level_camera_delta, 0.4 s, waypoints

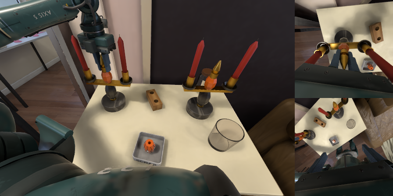R 170 -36 193, 0 100 0, 90 0 -43, 110. L -168 248 420, 0 100 0, 93 -1 -36, 23. Base. Head 26 45. Camera 456, 0 70 71, 100 0 0

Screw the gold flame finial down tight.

R500500500 L501500500501602499494 B500500500
